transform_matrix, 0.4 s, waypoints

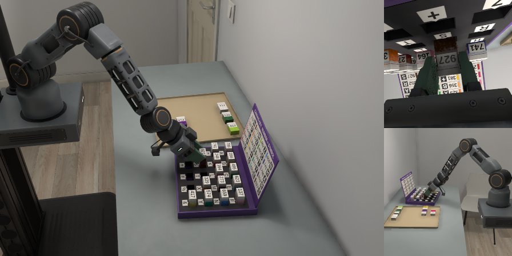R 568 -295 75, 68 -6 -73, 10 99 1, 33. Base. Camera 383 -1138 804, 15 79 -59, 98 -18 2
matrix: -0.725 0.104 0.681 0.568 0.083 0.994 -0.064 -0.295 -0.684 0.010 -0.730 0.075; gripper: 0.033
base: 0.000 0.000 0.000

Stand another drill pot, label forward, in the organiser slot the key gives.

matrix: -0.724 0.105 0.681 0.568 0.084 0.994 -0.064 -0.295 -0.684 0.010 -0.729 0.065; gripper: 0.029
